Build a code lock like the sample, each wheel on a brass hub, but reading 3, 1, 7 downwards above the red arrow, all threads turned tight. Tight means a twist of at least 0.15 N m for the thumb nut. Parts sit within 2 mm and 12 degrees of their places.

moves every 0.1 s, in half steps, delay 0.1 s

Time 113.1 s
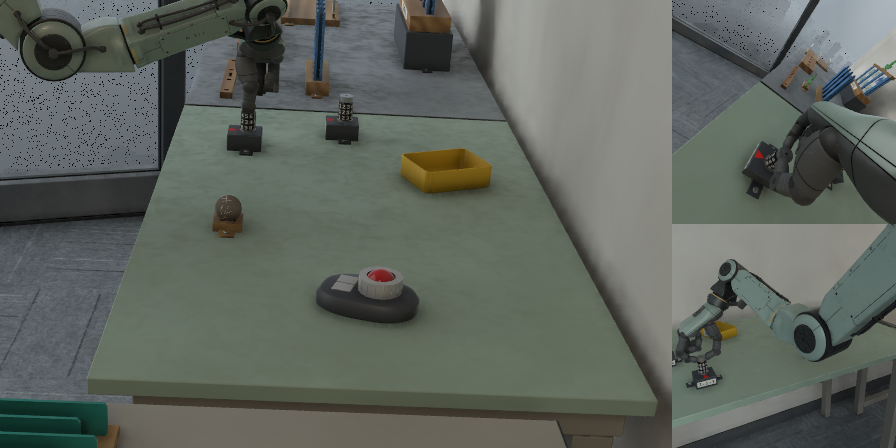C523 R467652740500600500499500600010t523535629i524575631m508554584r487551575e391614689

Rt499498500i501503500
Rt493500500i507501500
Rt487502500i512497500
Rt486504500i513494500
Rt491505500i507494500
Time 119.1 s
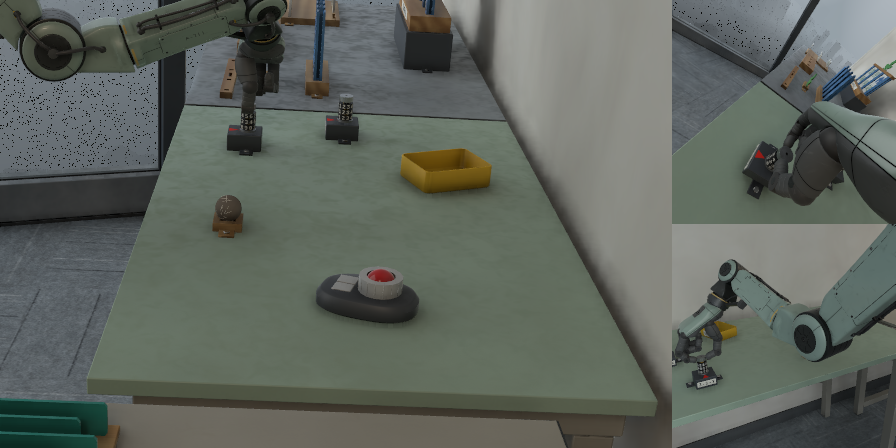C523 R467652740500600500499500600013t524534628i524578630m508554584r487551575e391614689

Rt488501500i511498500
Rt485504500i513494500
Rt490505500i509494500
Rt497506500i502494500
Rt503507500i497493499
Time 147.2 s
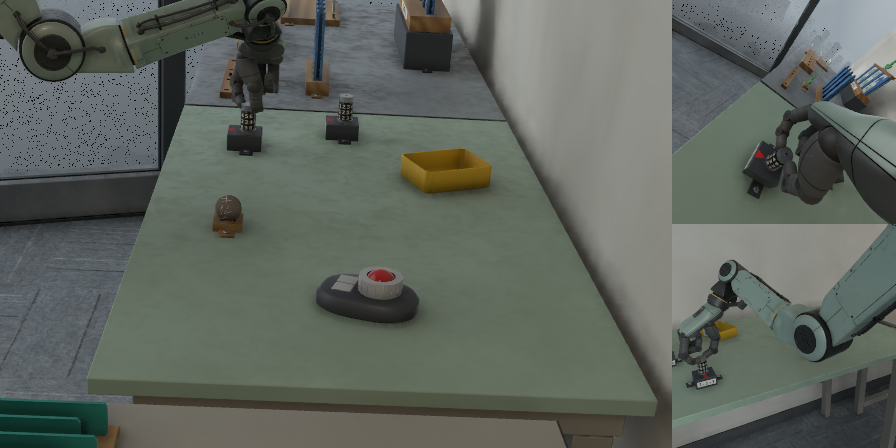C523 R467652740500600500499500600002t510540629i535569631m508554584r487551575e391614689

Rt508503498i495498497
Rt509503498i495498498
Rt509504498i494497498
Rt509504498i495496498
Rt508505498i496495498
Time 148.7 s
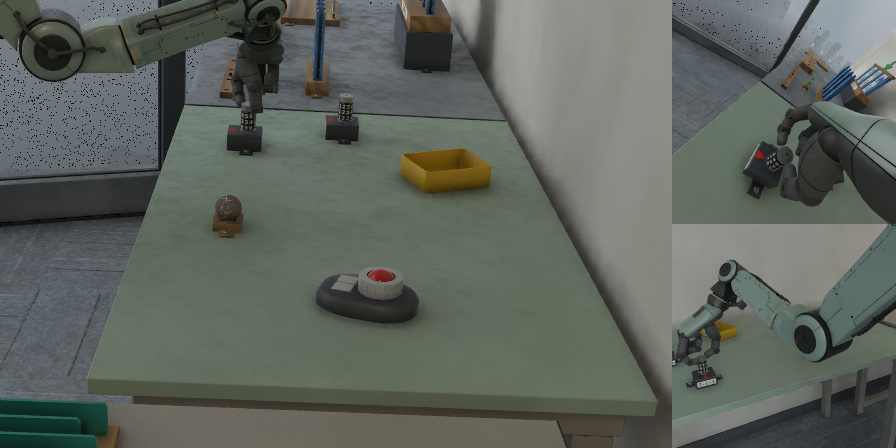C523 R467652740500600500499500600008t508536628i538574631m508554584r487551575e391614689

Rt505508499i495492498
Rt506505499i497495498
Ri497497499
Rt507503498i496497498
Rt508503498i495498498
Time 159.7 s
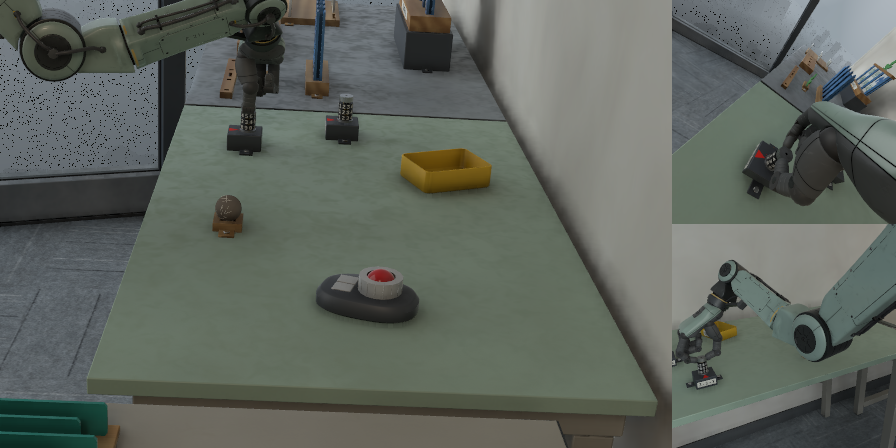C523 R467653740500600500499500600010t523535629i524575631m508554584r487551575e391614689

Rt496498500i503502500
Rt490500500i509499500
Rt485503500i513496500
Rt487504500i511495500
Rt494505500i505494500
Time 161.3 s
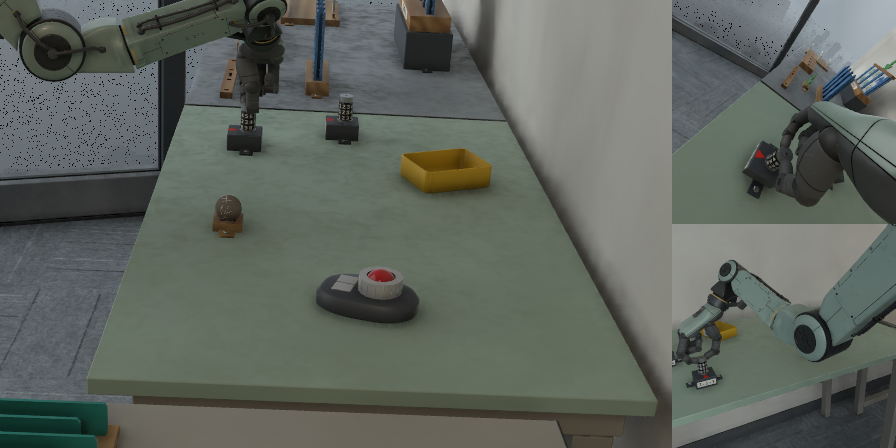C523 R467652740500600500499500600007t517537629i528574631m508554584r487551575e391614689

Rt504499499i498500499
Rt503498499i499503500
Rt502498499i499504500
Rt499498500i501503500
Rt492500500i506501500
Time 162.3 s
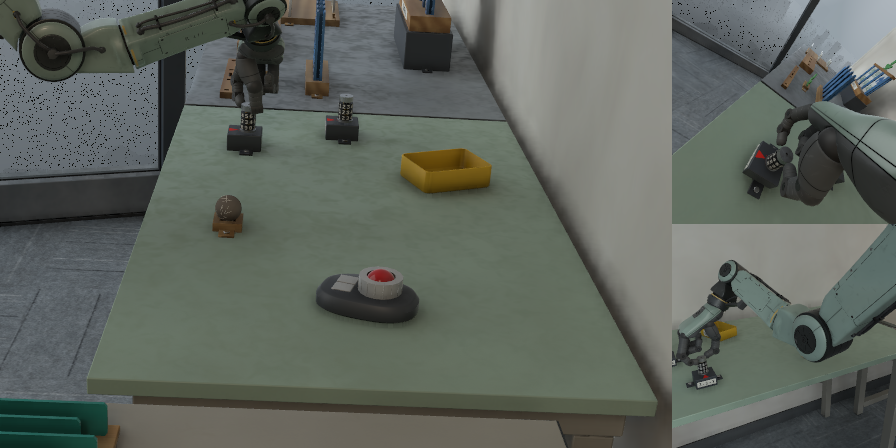C523 R467653740500600500499500600007t508537629i538574631m508554584r487551575e391614689

Rt506507498i496493498
Rt506505499
Rt505503499i496497499
Rt506503498i495497498
Rt508503498i495498498
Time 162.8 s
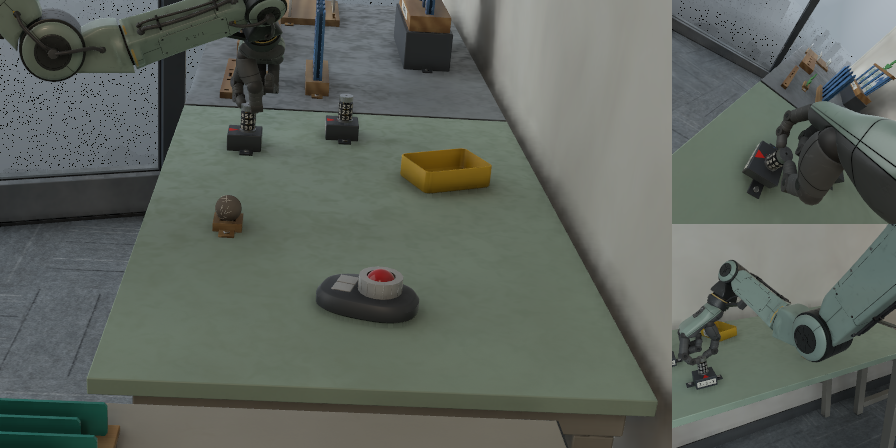C523 R467652740500600500499500600002t510540629i535569631m508554584r487551575e391614689

Rt509503498i495498498
Rt509503498i494497498
Rt509504498i494496498
Rt508505497
Rt507505497i499495498
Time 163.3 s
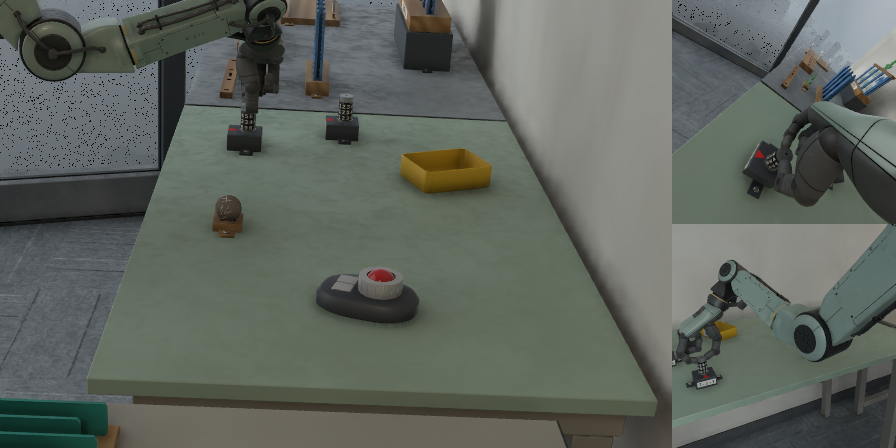C523 R467652740500600500499500600008t519537630i526574631m508554584r487551575e391614689

Rt503499499i499502500
Rt502498499i499505499
Rt500497499
Rt495499500i504502500
Rt489501500i510498500
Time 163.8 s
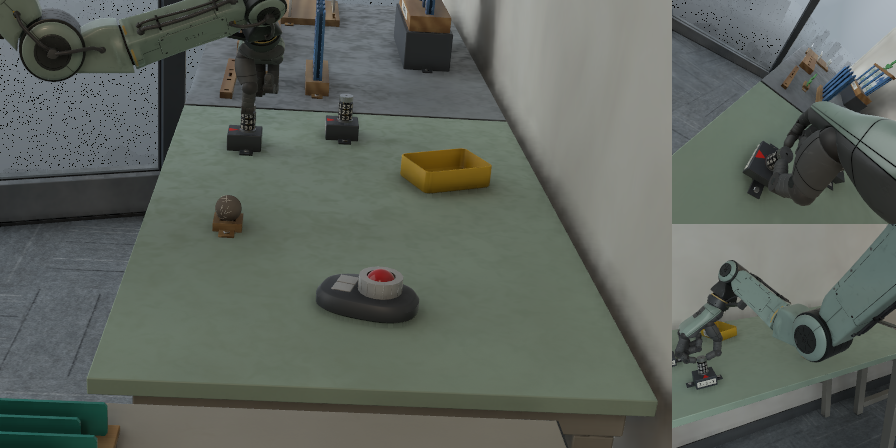C523 R467653740500600500499500600013t524534628i523578630m508554584r487551575e391614689

Rt485503500i513495500
Rt489505500i510494500
Rt496505500i504494500
Rt502507500i498493499
Rt505508499i496493498
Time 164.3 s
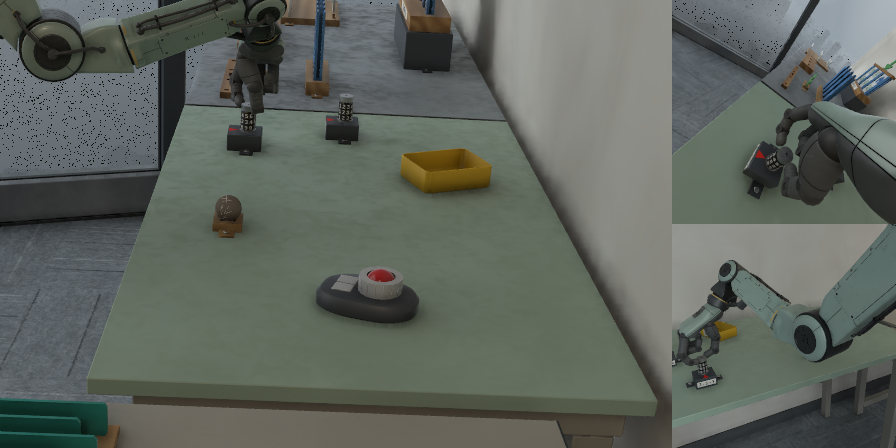C523 R467653740500600500499500600006t508538629i538572631m508554584r487551575e391614689

Rt505505499i496495498
Rt505504498
Rt506503498i496497498
Rt507503498i495498498
Rt508503498i494498498
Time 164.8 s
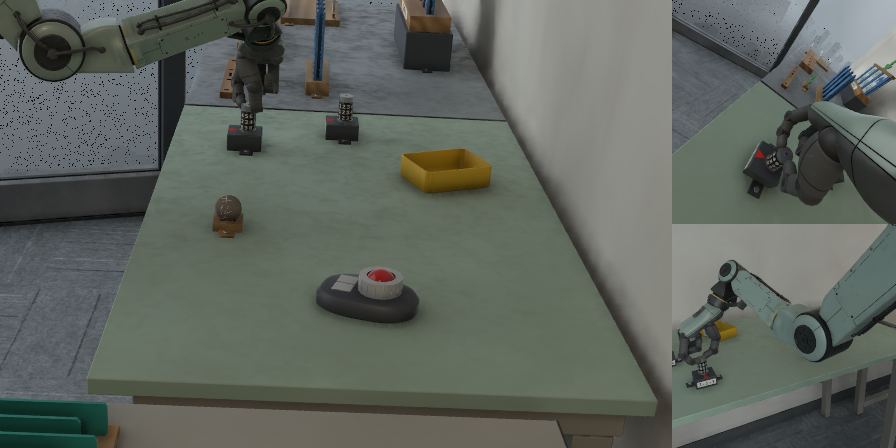C523 R467653740500600500499500600003t511539629i534570631m508554584r487551575e391614689

Rt509503498i494498498
Rt509504498i494497498
Rt509504498
hold
Rt504499499i499500500
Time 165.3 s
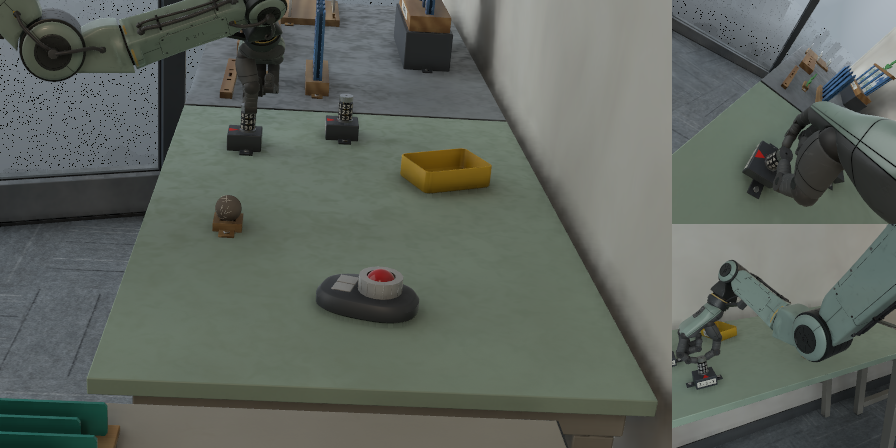C523 R467653740500600500499500600008t520536630i525574631m508554584r487551575e391614689

Rt503498499i499503500
Rt502497499i499504500
Rt497498499i501503499
Rt491500500i508500500
Rt486502501i513497500
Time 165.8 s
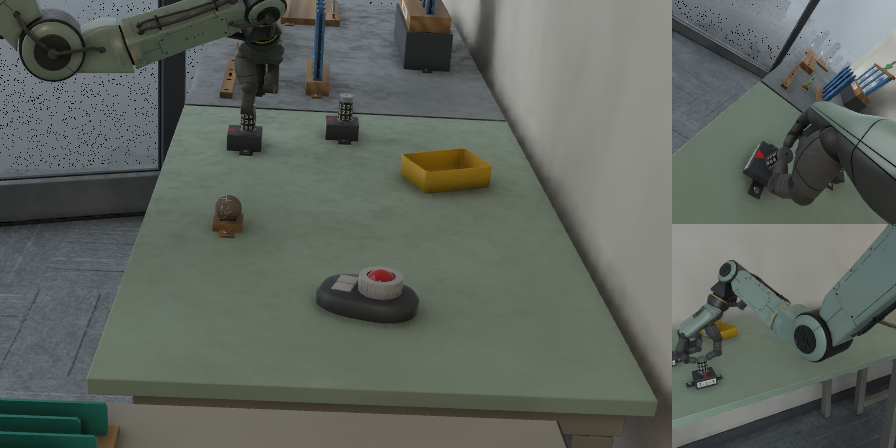C523 R467653740500600500499500600014t524533628i524578631m508554584r487551575e391614689

Rt486504500i512495500
R500500500t492505500i506494500
Rt500507499i500493499
Rt505508499i496492498
Rt505507499i495493498
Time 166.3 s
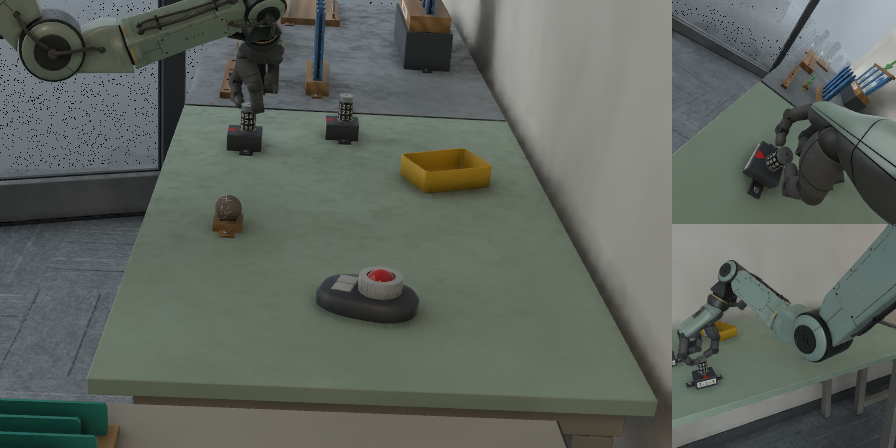C523 R467653740500600500499500600003t508540629i537570630m508554584r487551575e391614689

Rt505504499i496496498
Rt506503499i496497498
Rt507503498i496498498
Rt508503498i495498498
Rt509503498i494498498
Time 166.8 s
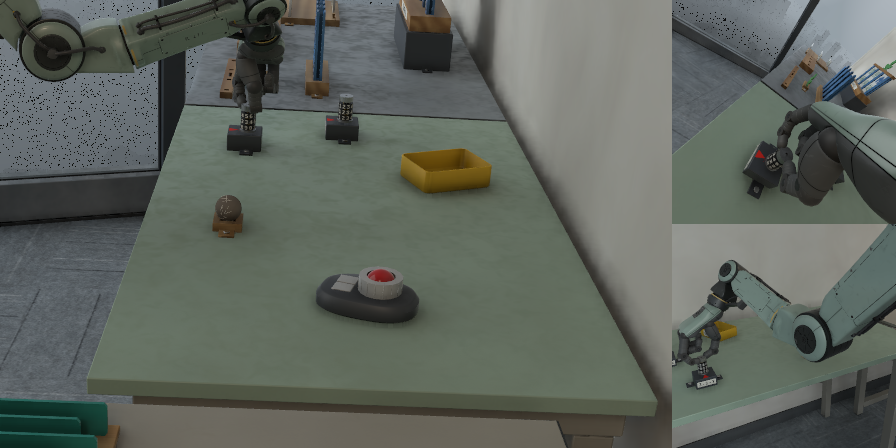C523 R467653740500600500499500600004t512539629i533571631m508554584r487551575e391614689

Rt509504498i494497498
Rt509504498i495496498
Rt508505497
hold
Rt503503498i500497498
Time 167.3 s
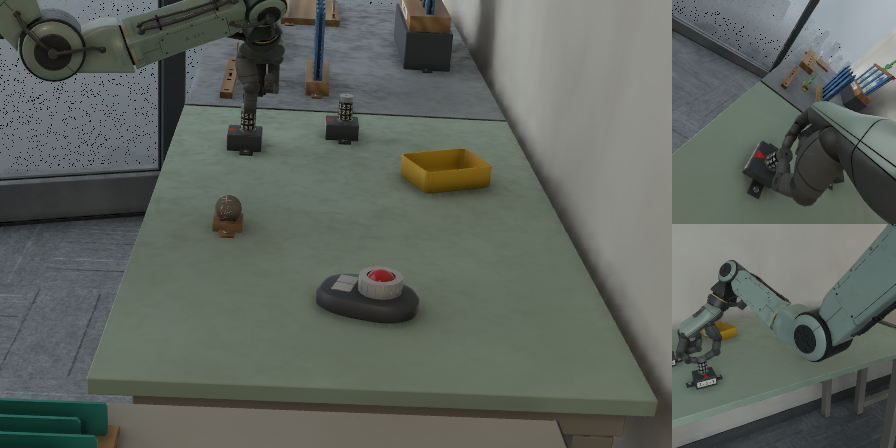C523 R467653740500600500499500600009t522536629i525574631m508554584r487551575e391614689

Rt502499499i499502499
Rt502497499i499505499
Rt501497500i499504500
Rt499498500
hold
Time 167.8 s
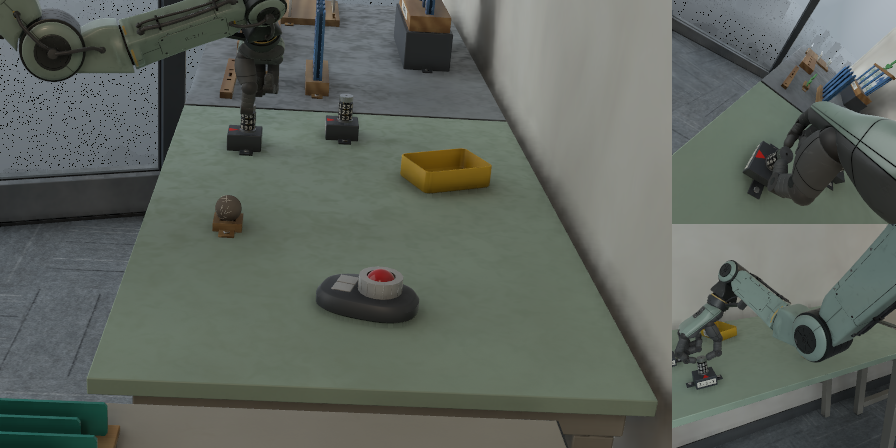C523 R467653740500600500499500600014t525533628i523578630m508554584r487551575e391614689

Rt498500500i501500500
Rt501500500i500501500
Rt499500500m500499503r500499502
Ri499501500m500499505r500498504
Rr500498504
Rt500503500i501496500
Rt500505500i501495500
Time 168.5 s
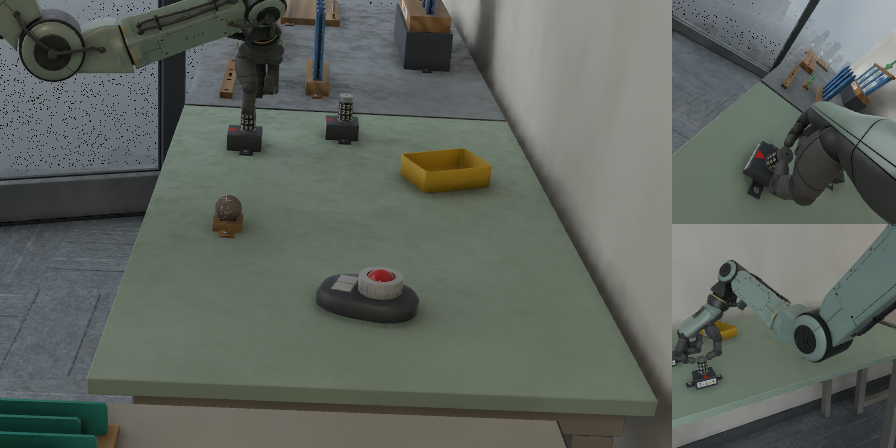C523 R467653740500600500499500600015t522533628i523580631m508553589r487549579e391614689

Ri501495500
Rt500498500i500495500
Rt500499499i500498499
Rt500502499i500497498m500500498r500500498
Rt500504498m500500496r500500496
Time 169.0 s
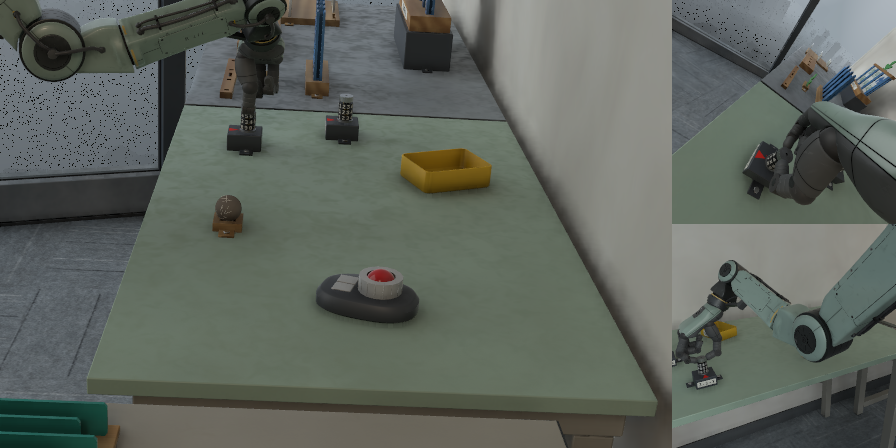C523 R467653740500600500499500600011t522534628i524575631m508553589r487548579e391614689

hold
Rt500504499i501495498m500500496r500500496
Rm500500496r500500497
Rm500500496r500500497
Rm500500496r500501497
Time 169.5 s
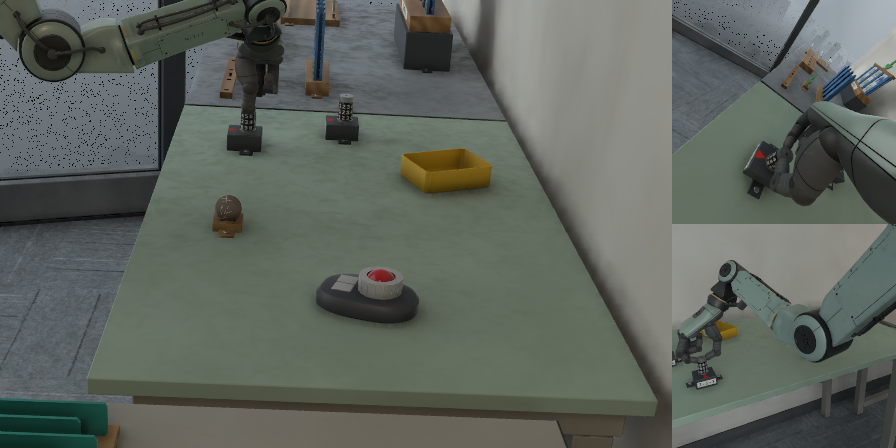C523 R467653740500600500499500600009t522536628i524574630m508553582r487548573e391614689

hold
Rm500500497r500501497
Rm500500497r500501497
hold
Rm500501498r500501498
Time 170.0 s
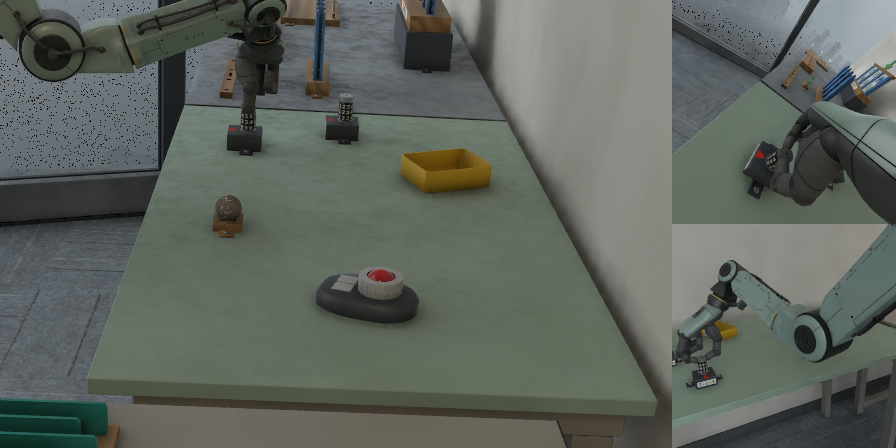C523 R467653740500600500499500600009t522536629i524574631m508553578r487550569e391614689

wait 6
Rt500502499i500499499m500500501r500500501
Rt500498500i500504500m500500503r500499502
Rt499497500i502504500r500499503
Rt494498500i506502500m500500503r500499503
Rt489501500i511498500m500500503r500500503
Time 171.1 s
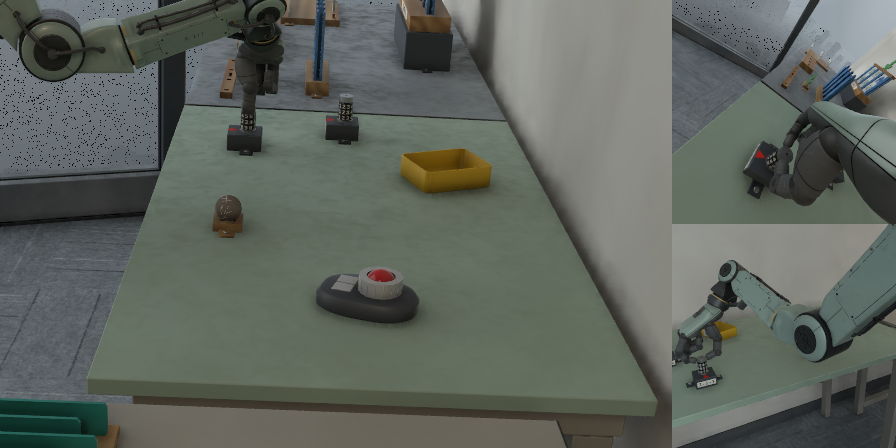C523 R467653740500600500499500600014t520533629i526578631m508554579r487550570e391614689

Rt487504500i512495500
Rt491505500i508495500m500500502r500500502
Rt497506499i502494499
Rt503507499i497493498m500500501
Rt505507499i495493498m500500501r500500501
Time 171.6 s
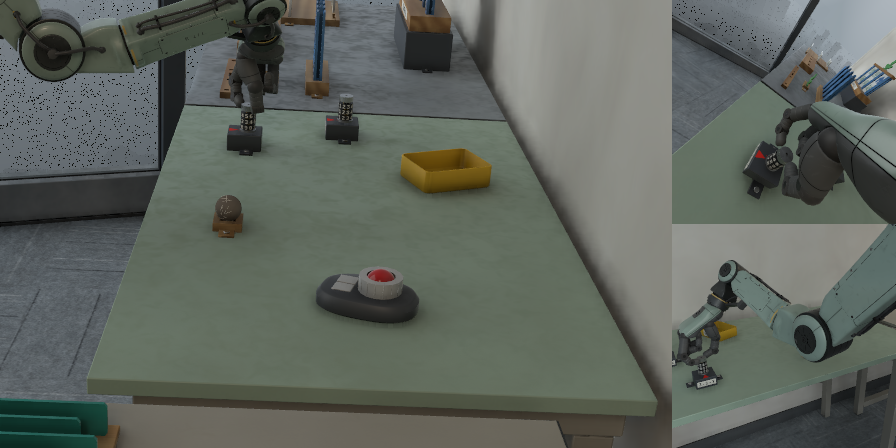C523 R467653740500600500499500600003t508540628i537570630m508554582r487550573e391614689

Rt505505499
Rt505504499m500500501
Rt506503498i496497498
Rt507503498i495498498
Rt508503498i494498498
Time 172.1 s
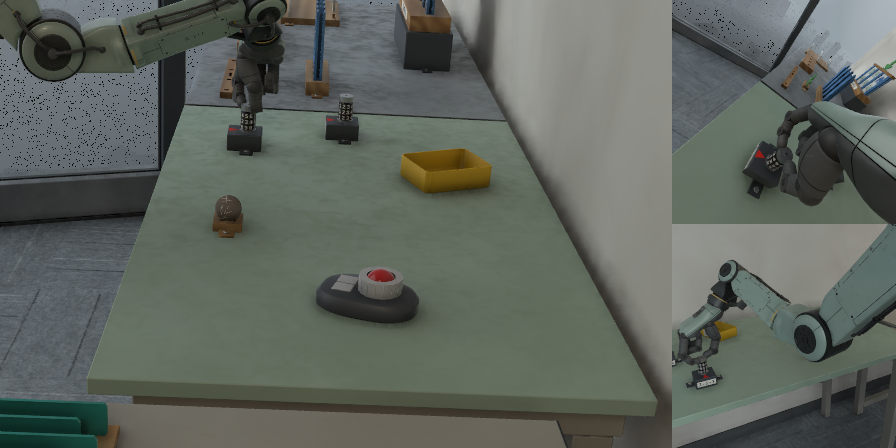C523 R467653740500600500499500600003t511539629i534570630m508554583r487550574e391614689

Rt509503498i495498498
Rt509504498i495497498m500500501r500500501
Rt508504498i495496498
Rt507504498
Rt503499499i498501499
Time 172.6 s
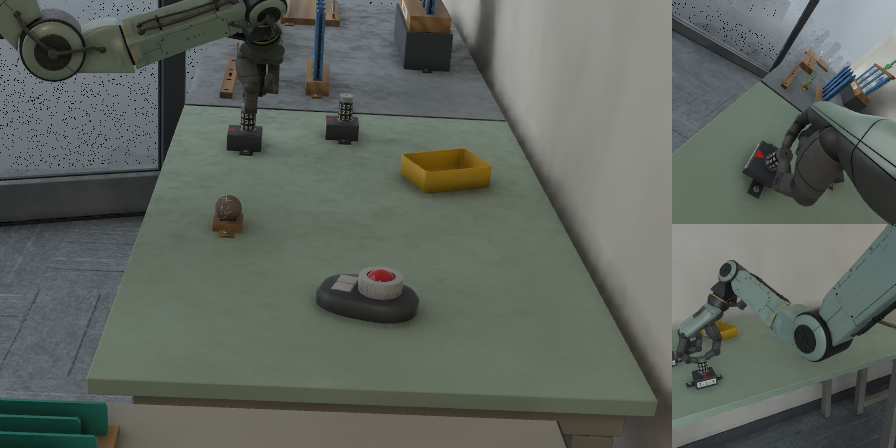C523 R467653740500600500499500600009t521536629i524574631m508554584r487550575e391614689

Rt502498499i500504500
Rt501497499i501504500
Rt496498500i504503500
Rt491500500i509499500
Rt487503500i512496500
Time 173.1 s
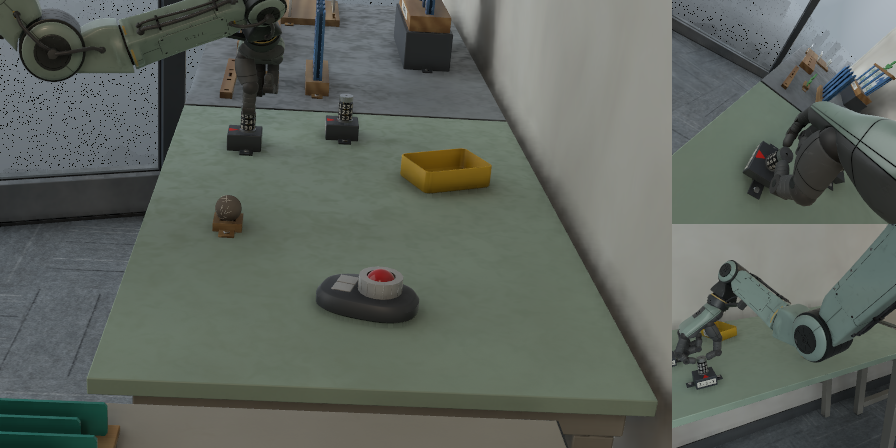C523 R467653740500600500499500600014t520533629i527579631m508554584r487550575e391614689

Rt488504500i510494500
Rt494505500i504494500
Rt501507500i499493499
Rt505508499i495493498
Rt506506499
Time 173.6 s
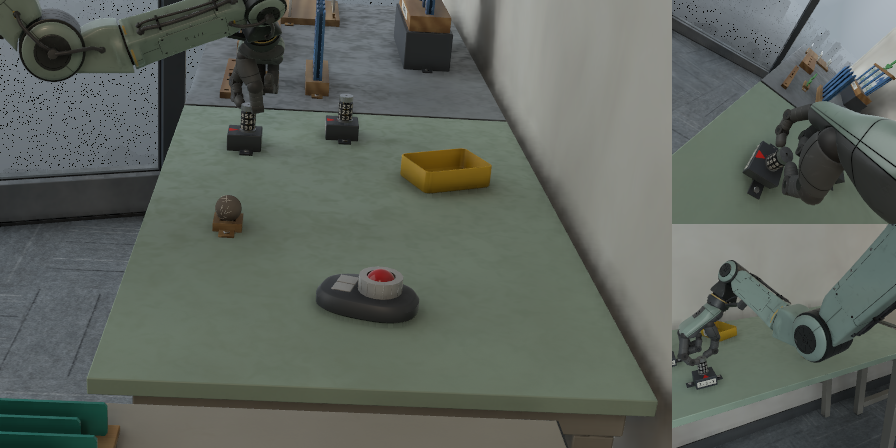C523 R467653740500600500499500600003t508540629i537569630m508554584r487550575e391614689

hold
Rt506503498i497497498
Rt507503498i496497498
Rt508503498i495498498
Rt508503498i494498498
